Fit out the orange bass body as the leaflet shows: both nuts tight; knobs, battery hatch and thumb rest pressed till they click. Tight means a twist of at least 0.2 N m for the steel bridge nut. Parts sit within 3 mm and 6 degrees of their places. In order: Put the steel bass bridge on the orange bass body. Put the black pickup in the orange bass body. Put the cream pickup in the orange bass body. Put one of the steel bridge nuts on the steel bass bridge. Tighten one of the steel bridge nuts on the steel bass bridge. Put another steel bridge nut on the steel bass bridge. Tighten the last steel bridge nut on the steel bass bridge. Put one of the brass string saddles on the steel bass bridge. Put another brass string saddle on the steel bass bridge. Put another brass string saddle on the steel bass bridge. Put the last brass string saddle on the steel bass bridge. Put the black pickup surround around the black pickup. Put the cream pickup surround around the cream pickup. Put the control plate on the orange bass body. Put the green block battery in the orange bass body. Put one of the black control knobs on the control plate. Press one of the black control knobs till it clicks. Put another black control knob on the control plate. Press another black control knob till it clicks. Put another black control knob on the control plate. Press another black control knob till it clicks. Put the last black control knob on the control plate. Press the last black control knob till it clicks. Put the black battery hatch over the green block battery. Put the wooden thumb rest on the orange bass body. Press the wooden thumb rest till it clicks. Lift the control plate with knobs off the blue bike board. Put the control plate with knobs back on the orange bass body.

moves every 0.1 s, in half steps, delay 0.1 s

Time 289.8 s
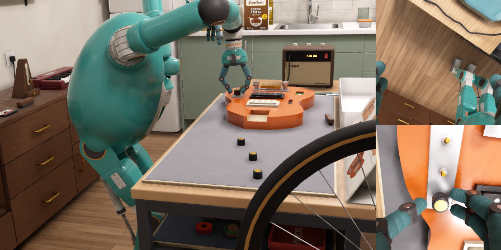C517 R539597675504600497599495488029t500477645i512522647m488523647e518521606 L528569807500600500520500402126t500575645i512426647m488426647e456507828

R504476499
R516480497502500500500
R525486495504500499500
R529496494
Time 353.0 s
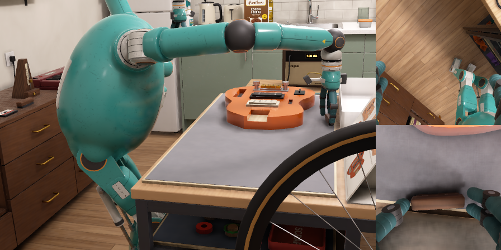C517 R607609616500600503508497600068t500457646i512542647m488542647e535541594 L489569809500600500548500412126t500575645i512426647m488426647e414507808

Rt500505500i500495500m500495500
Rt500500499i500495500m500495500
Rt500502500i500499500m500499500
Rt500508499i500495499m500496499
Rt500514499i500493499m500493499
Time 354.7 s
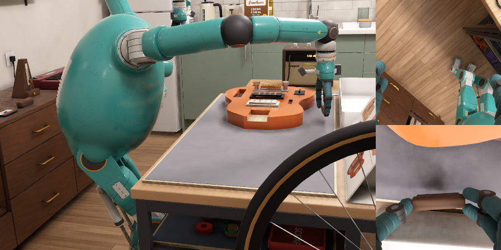C517 R601599621506600500512500599061t500460645i512539647m488539647e530533588 L489569809500600499548500412126t500575645i512426647m488426647e414507808

R425458569489522478500
R428476574490520482500
R436494573494514489500
R455508558497508495500
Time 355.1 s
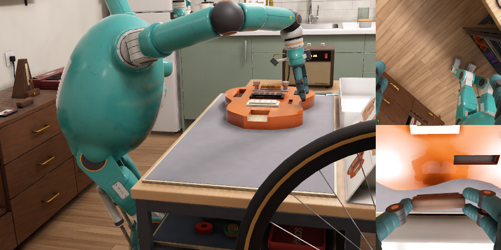C517 R586593636519598491526504597061t500460645i512539647m488539647e525526585 L489569809500600499548500412126t500575645i512426647m488426647e414507808

R472514541
R488512519
R495504507
hold
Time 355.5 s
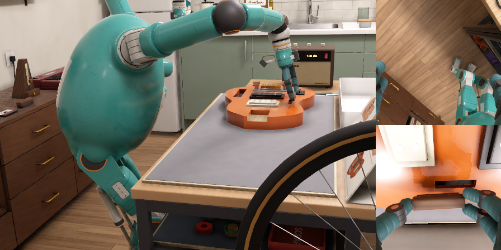C517 R582595641520597490527504596061t500460645i512539647m488539647e527526587 L489569809500600500548500412126t500575645i512426647m488426647e414507808

R500500500
hold
R501502504
R500504508
R498504511500498502500
R498504511
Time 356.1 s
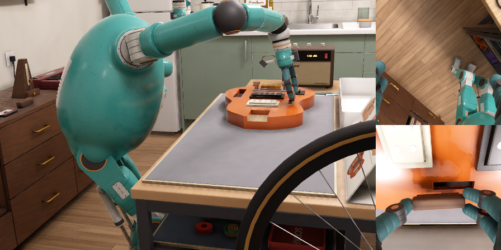C517 R582596642520598490527504596061t500460645i512539647m488539647e528527588 L489569809500600500548500412126t500575645i512426647m488426647e414507808

R498504511e501494506
R500504510
R499502513
R499504513
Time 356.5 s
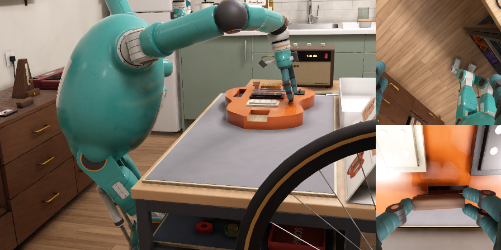C517 R582596645519598491526504596061t500460645i512539647m488539647e529526589 L489569809500600500548500412126t500575645i512426647m488426647e414507808

R500504510502500502500
R500504508
R499504506
R499506504
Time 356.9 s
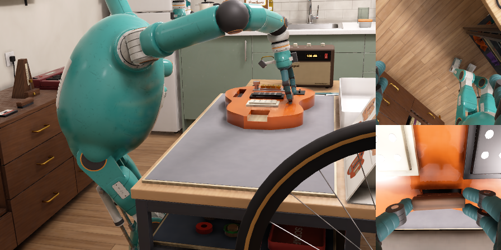C517 R582597647518598492526503596061t500460645i512539647m488539647e529527590 L489569809500600500548500412126t500575645i512426647m488426647e414507808

R497504505
R495502507
R497500507
R499502506
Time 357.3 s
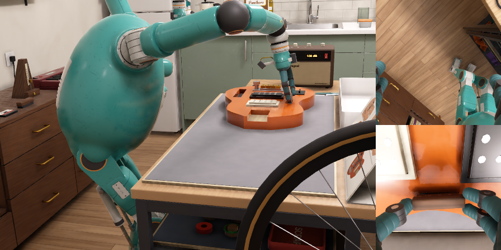C517 R581598648518598492526503596061t500460645i512538647m488539647e530527591 L489569809500600500548500412126t500575645i512426647m488426647e414507808

R501502506500500502500
R502504502503500505500
R506506499511498514500
R507508496517498523500
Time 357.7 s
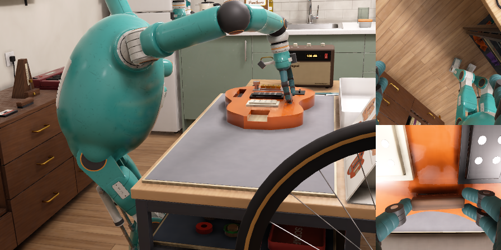C517 R581598648516599493526503597061t500459645i512537647m488538647e530528591 L489569809500600500548500412126t500575645i512426647m488426647e414507808

R507510494515500523500
R505510493512500516500
R503504495506500509500
R502500498503500504500
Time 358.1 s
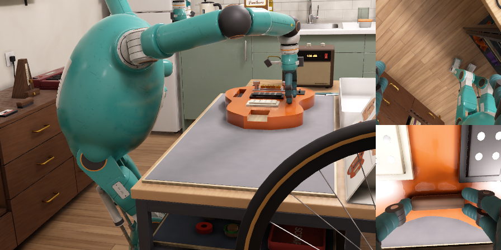C517 R582600647502600503526496597061t500459645i512537647m488538647e531531591 L489569809500600499548500412126t500575645i512426647m488426647e414507808

hold
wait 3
R500502498
hold
hold
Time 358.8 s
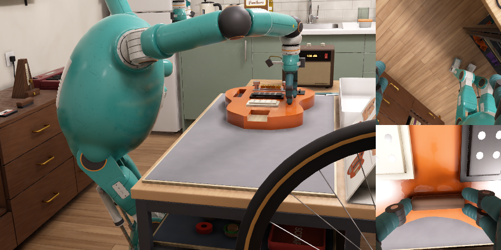C517 R582600647501600504526496597062t500459646i512538647m488539647e531531591 L489569809500600500548500412126t500575645i512426647m488426647e414507808

Rt500512499i500493499m500492499
R500500498t500504500i500498500m500497500
Rt500499500i500501500m500501500
Rt500497500i500502500m500502500
Rt500496500i500502500m500503500
Rt500496500i500503500m500504500
Ri500506500m500504500
Ri500504500
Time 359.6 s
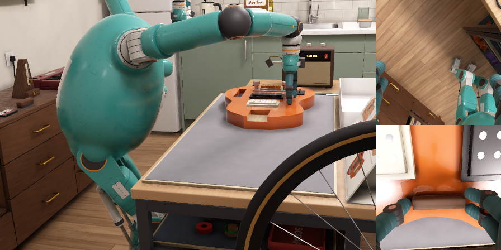C517 R582600647501600504526496597070t500455646i512542647m488543647e531531590 L489569809500600500548500412126t500575645i512426647m488426647e414507808

hold
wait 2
R500498500
R500494500
R500482500502500500500
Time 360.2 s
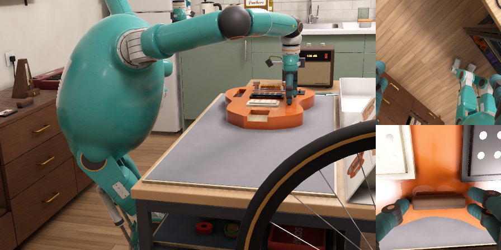C517 R582600647501600504526496597073t500454646i512545647m488545647e531530590 L489569809500600500548500412126t500575645i512426647m488426647e414507808

R500470502
R501476506
R502490512t500504500i500496500m500496500
R503498516t500512500i500488500m500488500
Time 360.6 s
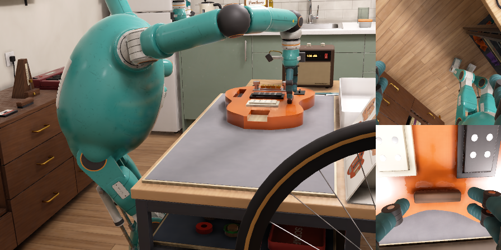C517 R582595648501600505526495596073t500454646i512545647m488545647e531529591 L489569809500600500548500412126t500575645i512426647m488426647e414507808

R503500516t500512500
R503500516t500512500i500488500m500488500
R503500516t500508500m500492500
R503500516t500504499i500496499m500496499e504494511
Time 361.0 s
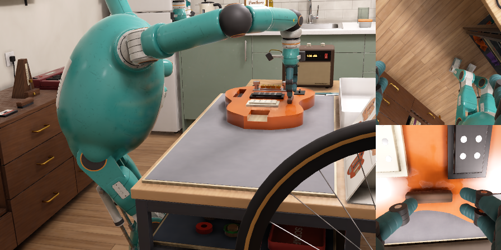C517 R583595651501600505526495596051t500466646i512534647m488534647e532529593 L489569809500600500548500412126t500575645i512426647m488426647e414507808

R505502513t500503500i500497500m500497500
Rt500503500i500498500m500498500
Rt500507499i500494499m500494499
R500508500t500501500i500499500m500499500
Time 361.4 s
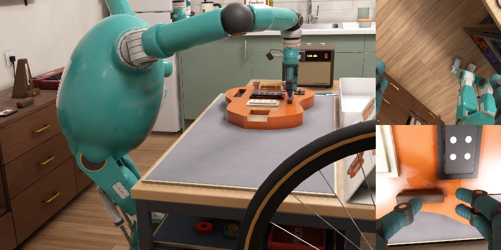C517 R584595653501600505526495596039t500472645i512529647m488529647e533529595 L489569809500600499548500412126t500575645i512426647m488426647e414507808

R498516500t500505499i500495499m500495499
R498520500t500499500i500499500m500499500
R500522500t500504500i500497500m500497500
R500530500t500508499i500494499m500494499
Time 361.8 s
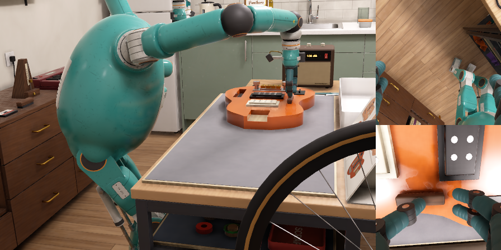C517 R584597653502600504526495596032t500475644i512525646m488525646e533530595 L489569809500600500548500412126t500575645i512426647m488426647e414507808

R500534502t500512497i500492498m500492498
R501534504t500497502i500502501m500502501
Rt500495503
R502532508t500493504
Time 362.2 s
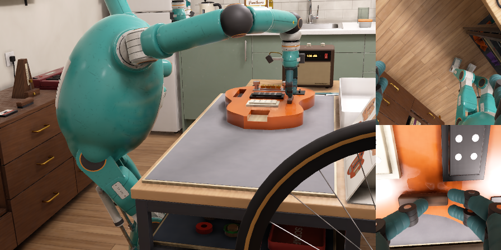C517 R584597653502600503526497596026t500478643i512521646m488521646e533530596 L488569809500600500548500412126t500575645i512426647m488426647e414507808

Rt500494504m500502500
R500532500
R500518498t500496504
R499502496
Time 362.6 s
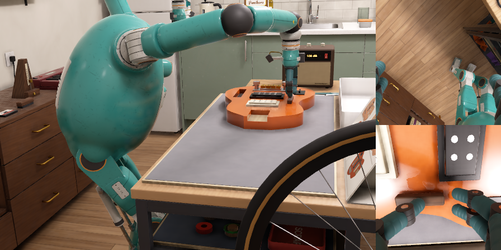C517 R584597653502600503526497597033t500475644i512525647m488525647e534530596 L488569809500600499548500412126t500575645i512426647m488426647e414507808

R499482496
R493458497504502499500
R470432504504512499500t500500499e481462486
R443424512500526500500t500502498
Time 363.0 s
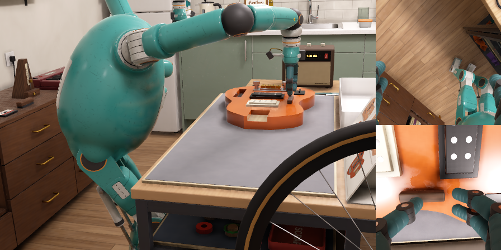C517 R583593653501600504526496596036t500471648i512525647m488525646e533528595 L489569809500600499548500412126t500575645i512426647m488426647e414507808

R418436519498544502500
R403462522497554507500t500502499
R416472518499548504500
R439482513499534504500e484478493
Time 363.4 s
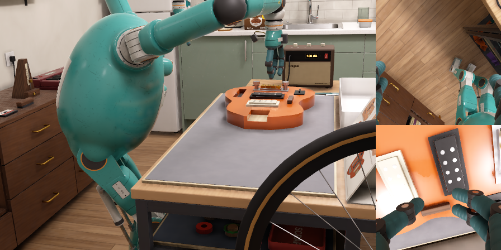C517 R567580657501600503552497585034t500473646i512525647m488525646e527520591 L489569809500600499548500412126t500575645i512426647m488426647e414506808

R469492507498518502500
R490498502
hold
hold
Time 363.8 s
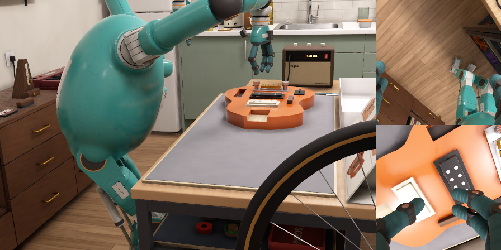C517 R559577658500600502565498576034t500474646i512525647m488525646e525517590 L489569809500600500548500412126t500575645i512426647m488426647e414507808

hold
hold
R500502502
hold
R500500502
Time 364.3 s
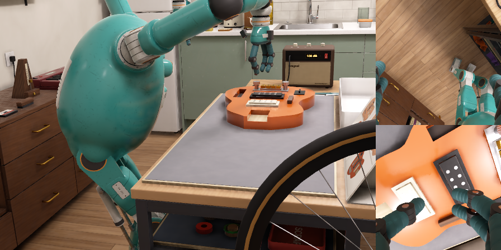C517 R559577658500600502565499576034t500474646i512525647m488525646e525517590 L489569809500600500548500412126t500575645i512426647m488426647e414507808

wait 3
B499501499
B497504496
B494507493
B491511489
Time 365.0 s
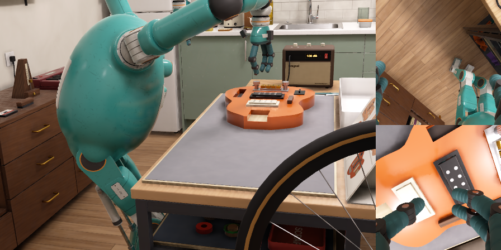C517 R559577658500600502566499575034t500474646i512525647m488525646e524517590 L489569809500600500548500412126t500575645i512426647m488426647e414507809

B487515485
B484519481
B482522478
B480525475
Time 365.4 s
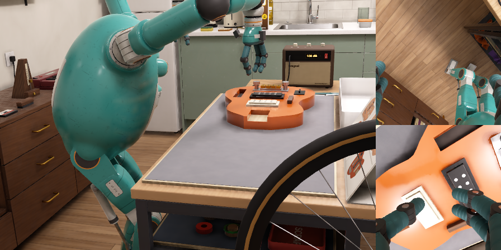C517 R550577658500600502569499572034t500474646i512525647m488525646e510517593 L488569813500600500543500410126t500575645i512426647m488426647e413507817

B477528472
B474531469
B473534467
B472536465
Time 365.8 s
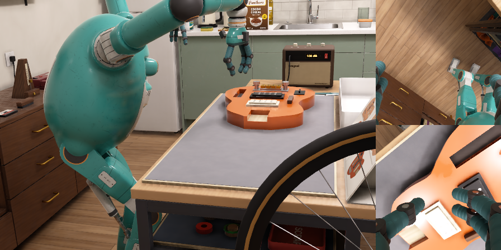C517 R535577659500600502575499566034t500474646i512525647m488525646e489517598 L487569819500600500535500406126t500575645i512426647m488426647e412507830

B470537463
B469538462
B468539461
B468540460
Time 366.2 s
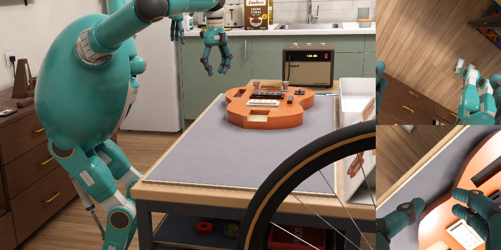C517 R516577663500600502582499557034t500474646i512525647m488525646e463517607 L486569826500600500525500403126t500575645i512426647m488426647e413507846

B468541460
B468541460
B468539461
B469538462
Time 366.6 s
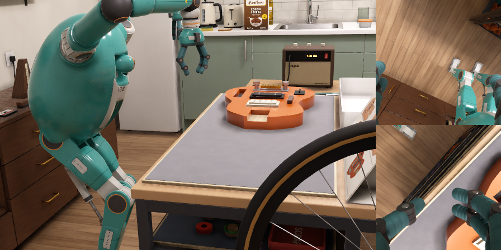C517 R497577669501600502588499547034t500474646i512525647m488525646e437517619 L486569835500600500513500401126t500575645i512426647m488426647e416507863

B471537464
B472535465
B473533468
B475530470
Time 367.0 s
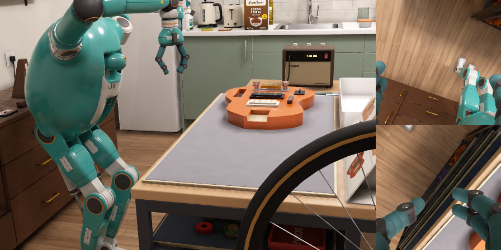C517 R480577676501600502593499537034t500474646i512525647m488525646e416517633 L487569842500600500502500400126t500575645i512426647m488426647e421507877

B478528472
B480525475
B482521479
B485517482
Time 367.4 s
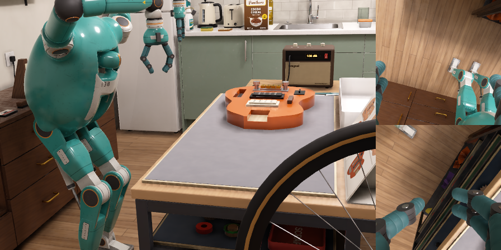C517 R468577683501600502596499529034t500474646i512525647m488525646e401517644 L489569848500600500494500400126t500575645i512426647m488426647e425507887

B488514486
B491511489
B495507493
hold
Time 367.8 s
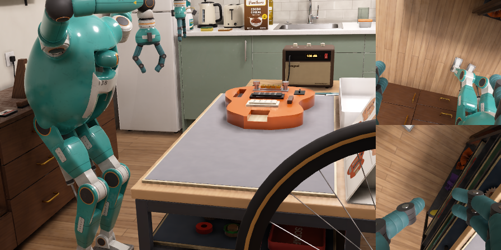C517 R462577686501600501597499525034t500474646i512525647m488525646e395517649 L489569850500600500490500401126t500575645i512426647m488426647e427507892

hold
hold
hold
hold
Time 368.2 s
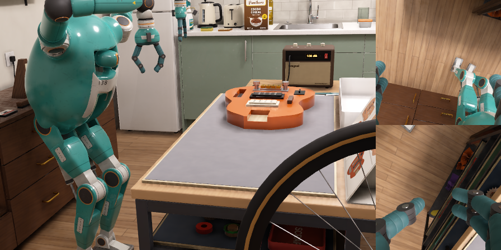C517 R462577686501600502597499525034t500474646i512525647m488525646e395517649 L490569850500600500490500401126t500575645i512426647m488426647e427507892

hold
R500508500e503516495 L502506500
R502520498500500502500e510542488 L502518498500500502500e500506490
R502534498e513564483 L502530498e497512484
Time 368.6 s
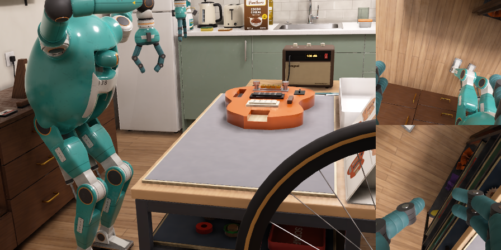C517 R462578686501600502597499525034t500474646i512525647m488525646e396521648 L490570850499600500490500401126t500575645i512426647m488426647e427508891

R500538500e513574483 L502536500e492522483
R498546500e513578483 L500544500e493532485
R500550500500500500500e513580485 L498550500500500500500e493534487
R500548500e512572487 L500548500e496536489
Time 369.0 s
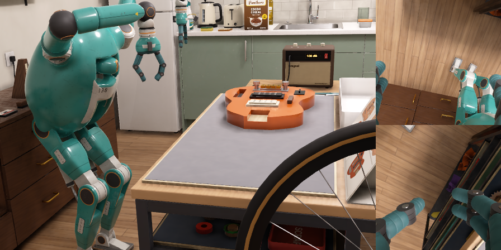C517 R462588686500600502597500525034t500474646i512525647m488525646e399538645 L490579850499600500490500401126t500575645i512426647m488426647e426514888

R500542500e510564490 L500542500e497542495
R500538500e509558492 L498540500e498548500
R500536500e507554494 L498536500e499550504
R500538500e507556494 L500538500e501554506
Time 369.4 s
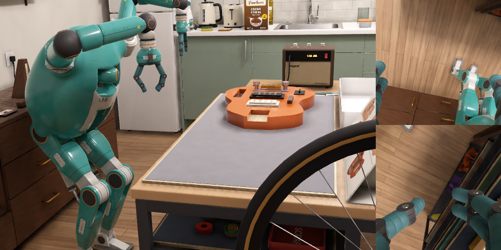C517 R462596686500600502597500525034t500474646i512525647m488525646e400548643 L490588850499600500490500401126t500575645i512426647m488426647e426521887

R500540500e509558494 L500542500e504558507
R500542500e509558494 L500544502e504558507
R500542500e507558494 L500542502e504556507
R500540500e507554494 L500538500e502554508
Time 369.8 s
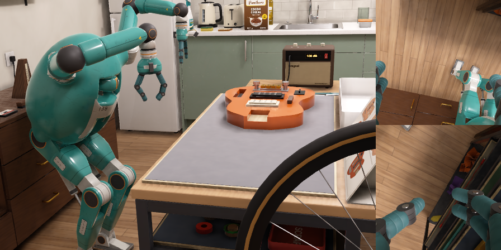C517 R462606686500600502597500525034t500474646i512525647m488525646e402563641 L490598850499600500490500401126t500575645i512426647m488426647e426536889

R500540500e507554494 L500538500e504554507
R500540500e507554494 L500542500e504554507
R500540500e507554494 L500542500e504556507
R502542500e509556494 L500542500e504558507
